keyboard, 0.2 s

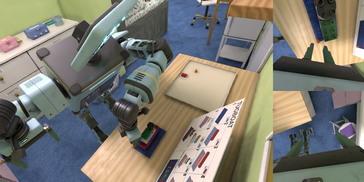R -389 494 226, 0 100 0, -66 0 -75, 110. L -85 636 325, 0 100 -1, 42 0 -91, 31. Base. Camera 718, -8 71 70, 99 11 0

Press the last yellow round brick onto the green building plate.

L> d5 r48 w6
